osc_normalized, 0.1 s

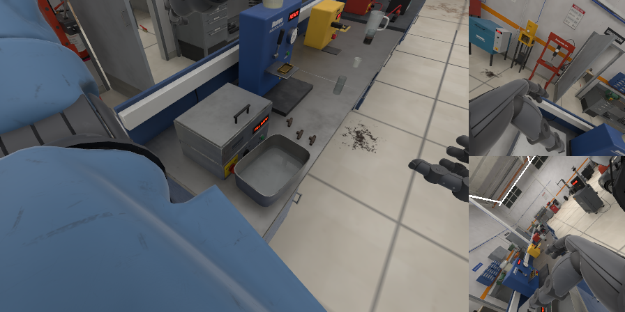R 422 26 565, 22 97 -10, 97 -23 -10, 87, tips 17 -5 124, 28 97 125, 6 99 125, -17 98 121. L 335 487 682, 72 51 -46, 64 -75 16, 87, tips 17 5 124, 28 -97 125, 6 -99 125, -17 -98 121. Head 51 50. Camera 62 61 807, 40 50 -77, 78 -63 0

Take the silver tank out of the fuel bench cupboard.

[0.002, 0.043, -0.024, -0.045, -0.037, 0.029, -0.40, 0.000, 0.028, -0.001, -0.003, -0.022, 0.002, 0.000, -0.029, 0.000, 0.003, -0.035, 0.000, 0.006, 0.119, -0.056, -0.057, 0.011, 0.009, -0.40, 0.001, -0.028, -0.001, -0.003, 0.022, 0.002, 0.000, 0.029, 0.000, 0.003, 0.029, 0.000, 0.000, 0.000]
